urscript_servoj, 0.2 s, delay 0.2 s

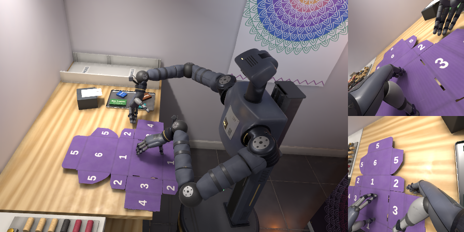R joints 60 66 -59 92 111 -69 59, 521 -251 928, -33 83 -44, 73 -7 -67, 96, tips 15 -12 123, 21 106 124, 4 106 125, -13 107 122, -28 104 102. L joints 60 15 -76 115 20 -98 75, 479 -45 869, 14 -2 -99, -98 14 -14, 96, tips 15 13 123, 21 -106 124, 4 -106 125, -13 -107 122, -28 -104 102. Torso joints 627. Base. Camera 587 858 1834, -18 -76 -62, -98 15 9
servoj([1.0504, 1.1453, -1.0358, 1.6123, 1.9373, -1.1981, 1.0245]) # right
rq_move(0) # right
set_thumb([0.015, -0.012, 0.123]) # right
set_index([0.021, 0.106, 0.124]) # right
set_middle([0.004, 0.106, 0.125]) # right
set_ring([-0.013, 0.107, 0.122]) # right
set_little([-0.028, 0.104, 0.102]) # right
servoj([1.0396, 0.2537, -1.3276, 2.0097, 0.3422, -1.7138, 1.3041]) # left
rq_move(0) # left
set_thumb([0.015, 0.013, 0.123]) # left
set_index([0.021, -0.106, 0.124]) # left
set_middle([0.004, -0.106, 0.125]) # left
set_ring([-0.013, -0.107, 0.122]) # left
set_little([-0.028, -0.104, 0.102]) # left
set_torso([0.627])
set_base([0.000, 0.000, 0.0000])

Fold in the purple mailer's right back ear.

servoj([0.9775, 1.1101, -0.9814, 1.4525, 2.1674, -1.2273, 0.9744]) # right
servoj([1.0072, 0.2886, -1.4614, 2.1151, 0.0273, -1.7032, 1.3951]) # left
set_thumb([0.015, 0.012, 0.123]) # left
set_base([0.000, 0.000, -0.0001])
